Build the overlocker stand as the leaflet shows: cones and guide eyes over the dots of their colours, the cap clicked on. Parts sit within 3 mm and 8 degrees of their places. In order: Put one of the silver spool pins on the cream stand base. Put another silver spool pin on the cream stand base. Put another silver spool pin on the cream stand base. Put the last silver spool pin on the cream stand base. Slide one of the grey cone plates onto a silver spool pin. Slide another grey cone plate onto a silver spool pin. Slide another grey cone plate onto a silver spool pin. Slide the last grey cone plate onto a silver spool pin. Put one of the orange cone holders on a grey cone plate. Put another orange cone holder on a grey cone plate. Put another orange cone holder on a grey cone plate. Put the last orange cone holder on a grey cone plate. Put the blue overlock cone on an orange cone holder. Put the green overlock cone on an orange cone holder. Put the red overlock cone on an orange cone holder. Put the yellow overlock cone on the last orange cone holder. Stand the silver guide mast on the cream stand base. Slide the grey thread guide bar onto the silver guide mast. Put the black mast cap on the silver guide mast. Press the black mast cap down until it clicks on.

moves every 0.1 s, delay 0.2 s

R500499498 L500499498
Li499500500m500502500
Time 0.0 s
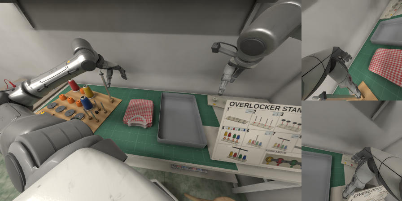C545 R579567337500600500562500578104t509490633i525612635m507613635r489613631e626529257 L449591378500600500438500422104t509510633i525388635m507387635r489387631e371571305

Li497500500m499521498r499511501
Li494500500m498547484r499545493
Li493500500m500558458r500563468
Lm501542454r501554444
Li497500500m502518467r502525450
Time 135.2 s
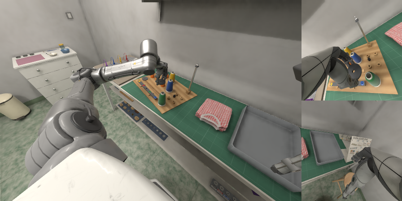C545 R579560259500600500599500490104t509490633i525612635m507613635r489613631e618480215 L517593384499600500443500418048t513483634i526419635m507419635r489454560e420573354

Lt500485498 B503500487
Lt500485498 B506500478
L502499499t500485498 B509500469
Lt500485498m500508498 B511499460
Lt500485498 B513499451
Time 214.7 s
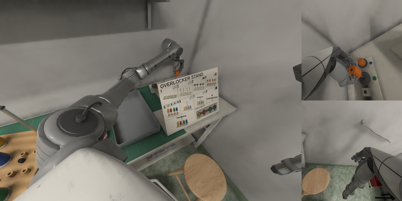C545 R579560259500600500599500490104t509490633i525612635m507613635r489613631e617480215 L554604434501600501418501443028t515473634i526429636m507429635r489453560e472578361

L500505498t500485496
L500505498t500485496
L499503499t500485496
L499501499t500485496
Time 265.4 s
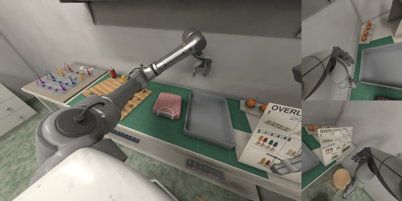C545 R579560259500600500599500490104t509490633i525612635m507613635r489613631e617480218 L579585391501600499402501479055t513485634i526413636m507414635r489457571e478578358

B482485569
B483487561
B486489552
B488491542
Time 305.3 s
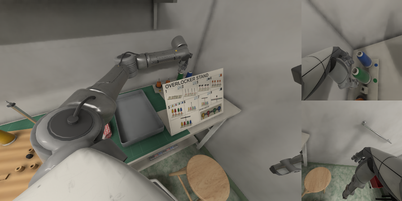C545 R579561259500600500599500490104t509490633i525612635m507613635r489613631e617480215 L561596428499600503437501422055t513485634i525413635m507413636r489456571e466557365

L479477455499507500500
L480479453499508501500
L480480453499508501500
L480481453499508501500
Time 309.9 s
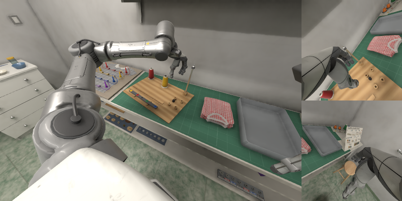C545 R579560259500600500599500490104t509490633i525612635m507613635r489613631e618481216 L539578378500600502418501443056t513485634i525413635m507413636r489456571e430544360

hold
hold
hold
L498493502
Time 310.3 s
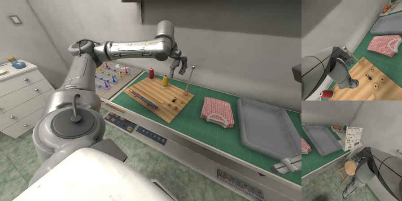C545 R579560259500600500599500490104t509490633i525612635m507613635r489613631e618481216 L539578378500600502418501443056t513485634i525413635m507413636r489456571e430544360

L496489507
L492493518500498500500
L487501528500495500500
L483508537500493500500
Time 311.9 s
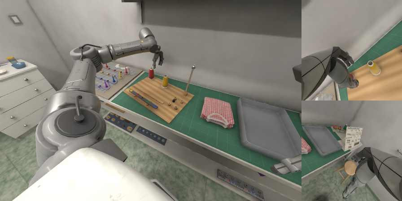C545 R579560259500600500599500490104t509490633i525612635m507613635r489613631e618481215 L512592439500600500442500418056t513485634i525413635m507413636r489456571e430551361

L480514545501492500500
L482515542501493500500
L485516536501494500500
L490517523
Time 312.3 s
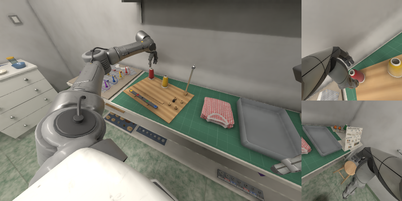C545 R579560259500600500599500490104t509490633i525612635m507613635r489613631e618480215 L503599458500600499452499412056t513485634i525413635m507413636r489456571e441555363

L495518511
L499512503
L500505500
L500500498501499500500
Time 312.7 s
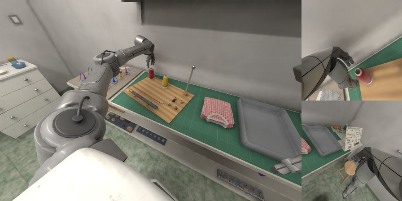C545 R579560259500600500599500490104t509490633i525612635m507613635r489613631e618480215 L500606465500600499454500411056t513485634i525413635m507413636r489456571e448558364

hold
hold
hold
hold
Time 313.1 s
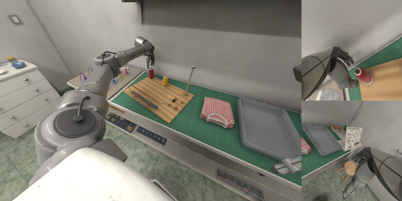C545 R579560259500600500599500490104t509490633i525612635m507613635r489613631e618480215 L500606466500600500455500411056t513485634i525413635m507413636r489456571e447559364

hold
L501497497
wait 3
L502504498
L503511498
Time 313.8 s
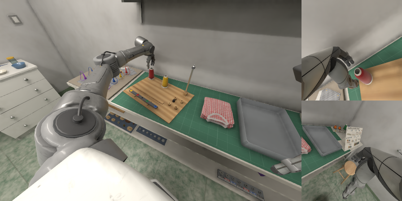C545 R579560259500600500599500490104t509490633i525612635m507613635r489613631e618480215 L500606465500600500455500411056t513485634i525413635m507413636r489456571e447559364

L504518498
L504522498t500498500i500502500m500502500
L503520497t501495500i500505500m500506500e506507500
L501515497e505506500
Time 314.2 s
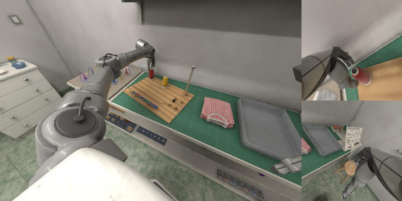C545 R579560259500600500599500490104t509490633i525612635m507613635r489613631e618480215 L502613465500600500455500411055t513485634i525414635m507413636r489456571e449562364

L500506498t501495500i500505500m500506500
Lt501496500i500505500m500506500
Lt501496500m500506500
Lt501496500i500504500m500506499
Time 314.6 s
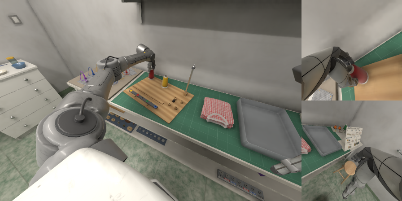C545 R579560259500600500599500490104t509490633i525612635m507613635r489613631e618481215 L502618465500600500455500411042t514479634i525420635m507421636r489456571e449564364

Lt500501500i500504500m500500499
Lt500499500i501500500m500502499
Lt501493499i500501500m500504499r500500499
Lt501486497i499503499m500507498r500500497
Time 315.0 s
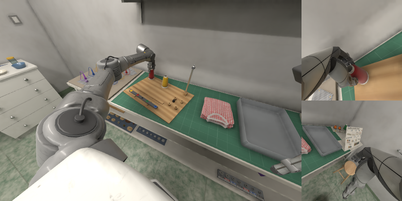C545 R579560259500600500599500490104t509490633i525612635m507613635r489613631e618481215 L502618465500600500455500411041t514480634i526423635m507423635r489456571e449564364

Lt501486497i499505499
Lt501487498i499506499m500508498r500500497
Lt501487498i500507499r500500497
Lt501487498r500500497
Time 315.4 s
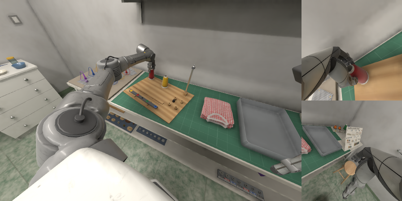C545 R579560259500600500599500490104t509490633i525612635m507613635r489613631e618481215 L502618465500600500455500411038t514477634i525423635m507424635r489456568e449564364

L500497497t501486498r500500497
L500491495t501485497r500499497
L501482491t501485497i499506499r500499497
L502476478500501500500t501485497r500499497
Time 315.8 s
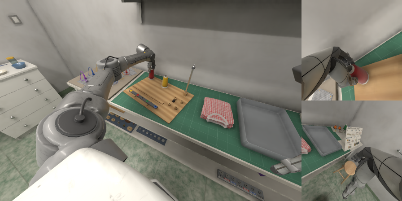C545 R579560259500600500599500490104t509490633i525612635m507613635r489613631e618481215 L502617465500600500455500411038t514478634i526423635m507424635r489456564e448564364

L504473463500502500500t501485497m500508497
L506474452500502501500t501485497r500499498
L509475448500502500500t501485497
L513478446499503500500t501485497r499499499e472485491
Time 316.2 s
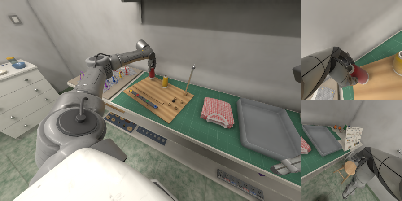C545 R579560259500600500599500490104t509490633i525612635m507613635r489613631e618481215 L504607452500600501454501411038t514477634i526423635m507424635r489455561e434559361

L516479446499503500500t501485497e479486491
L519480446499503500500t501485497e484486494
L521480447499503500500t501485497
L524480448498503500500t501485497
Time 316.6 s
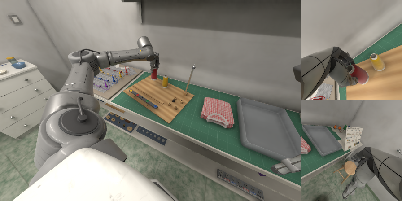C545 R579560259500600500599500490104t509490633i525612635m507613635r489613631e618481215 L510599430500600502450501413038t514477634i526423635m507424635r488454560e423552358

L527481450498503500500t501485497
L531481453499503500500t501485497
L535481454499503500500t501485497
L538481457499503500500t501485497
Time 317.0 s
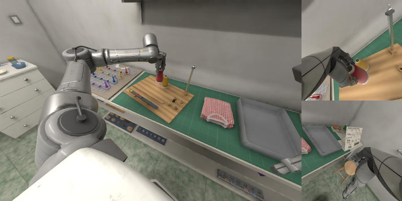C545 R579560259500600500599500490104t509490633i525612635m507613635r489613631e618481216 L521591410500600501447501415038t514477634i526423635m507424635r488454560e423550358

L541481460499503500500t501485497
L544481464499503500500t501485497e538499512
L546481467500503500500t501485497e544496511
Re501501501 L548482471500503500500t501485497
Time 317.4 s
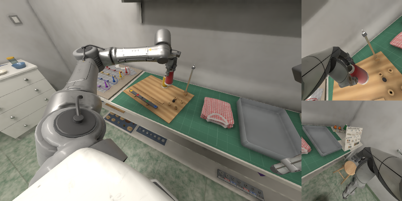C545 R579560259500600500599500490104t509490633i525612635m507613635r489613631e618481216 L538584394500600500444500417038t514477634i526423635m507424635r488454560e435550362

L550482474500503500500t501485497
L552482478500503500500t501485497
L553485481500503500500t501485497
L554486485500503499500t501485497
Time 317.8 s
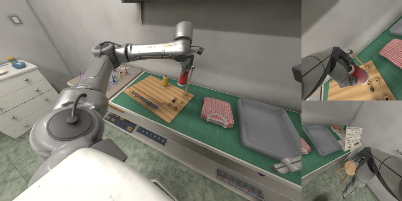C545 R579561259500600500599500490104t509490633i525612635m507613635r489613631e618481216 L558577384499600500440500420038t514477634i526423635m507424635r488454560e456548366

L555488487500502499500t501485497
L556492490500502499500t501485497
L555498493501503499500t501485497
L549508496t501485497
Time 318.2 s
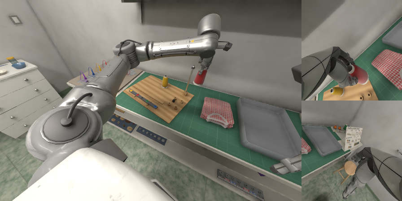C545 R579560259500600500599500490104t509490633i525612635m507613635r489613631e617480216 L581572379499600499438499422038t514477634i526423635m507424635r488454560e479546364

L539516498501502499500t501485497
L524521499t501485497
L510520500t501485497m499508498
L501513500t501485497
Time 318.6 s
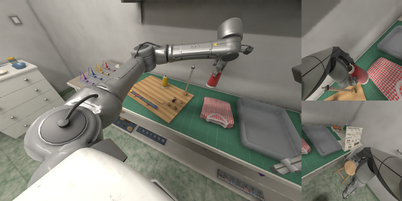C545 R579561259500600500599500490104t509490633i525612635m507613635r489613631e617480216 L598578378499600500435499424038t514477634i526423635m507424635r488454560e494549360

Lt501485497
L499499500t501485497
Lt501485497
Lt501485497
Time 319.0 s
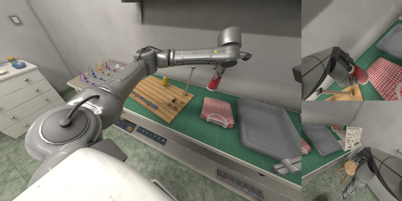C545 R579560259500600500599500490104t509490633i525612635m507613635r489613631e617480216 L599582378500600500435500424038t514477634i526423635m506424636r488454560e494551360

Lt501485497 B504498496
Lt501485497 B511493490
Lt500486497 B520488482
Lt500486497 B527483475
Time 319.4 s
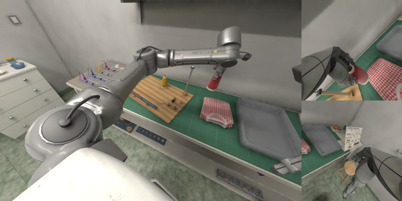C545 R579560259501600500599499490104t509490633i525612635m507613635r489613631e619481216 L599581378501600500435501424038t514477634i526423635m506424636r488454560e496551360

Lt500485497 B534479468
Lt500485497 B540475463
Lt500486497 B545472458
Lt500486497 B549469454
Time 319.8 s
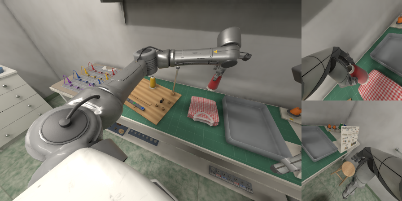C545 R579560259500600500599500490104t509490633i525612635m507613635r489613631e618481216 L599582378500600500435500424038t514477634i526423635m506424636r488454560e495551360

Lt500486497 B551466450
Lt500486497 B553465449
Lt500486497 B553465449
Lt500486497 B553466450
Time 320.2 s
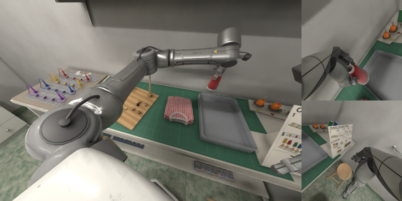C545 R579560259500600500599500490104t509490633i525612635m507613635r489613631e617480215 L599582378500600500435500424038t514477634i526423635m506424636r488454560e495551359

Lt500486497 B550468452
Lt500486497 B547470455
Lt500486497 B542473459
Lt500486497 B537476465
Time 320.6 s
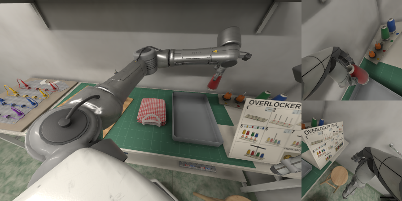C545 R579561259500600500599500490104t509490633i525612635m507613635r489613631e617480215 L599582378500600500435500424038t514477634i526423635m506424636r488454560e494551359

Lt500486497 B531481471
Lt500486497 B524486478
Lt500486497 B515491485
Lt500486497 B507495493
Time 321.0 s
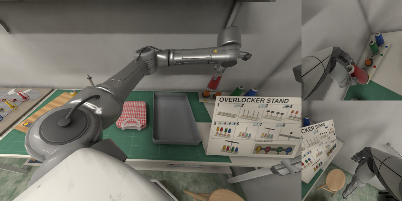C545 R578561258500600500599500490104t509490633i525612635m507613635r489613631e616480215 L598582378500600500435500424038t514477634i526423635m506424636r488454560e493551360

Lt499486497
Lt499486497
Lt499486497
Lt499486497
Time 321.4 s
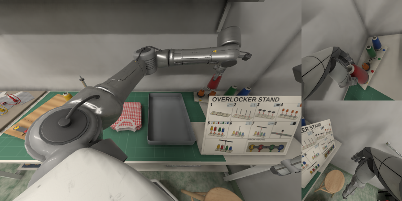C545 R579560259500600500599500490104t509490633i525612635m507613635r489613631e617480216 L599581378500600500435500424038t514477634i526423635m506424636r488454560e494551360

Lt499486497
Lt499486497
Lt499486497
Lt499486497
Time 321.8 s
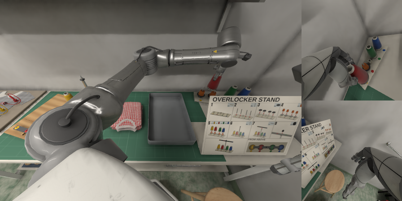C545 R579561259500600500599500490104t509490633i525612635m507613635r489613631e617480216 L599582378500600500435500424038t514477634i526423635m506424636r488454560e494551360

Lt499486497
Lt499486497
L501497500t499486497
L504492502t499486497
L511490507t499486497
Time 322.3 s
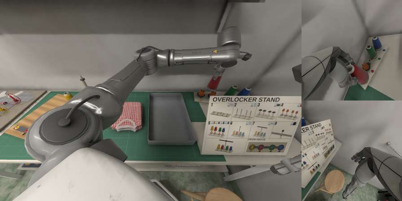C545 R579560259500600500599500490104t509490633i525612635m507613635r489613631e617480216 L599582378500600500435500424038t514477634i526423635m506424636r488454560e495551360

L521495514500502500500t499486497
L530504520500503500500t499486497
L536512523500504499500t499486497
L533518521501503499500t499486497
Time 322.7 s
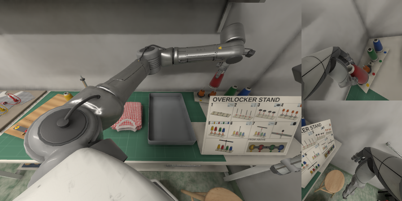C545 R579560259500600500599500490104t509490633i525612635m507613635r489613631e617480216 L606580383500600500434499425038t514477634i526423635m506424636r488454560e503549356

L521520514t499486497
L510518507t499486497
L502511502t498486497
L499504500t498486497
